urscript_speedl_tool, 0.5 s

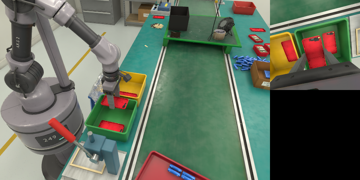R -106 619 585, -1 100 0, -26 0 -97, 64. Camera 736, -1 68 73, 100 1 0

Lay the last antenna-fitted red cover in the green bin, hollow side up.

speedl(in_tool([0.001, 0.001, 0.099, 0.00, 0.00, 0.00]), a=5)
rq_move(129)
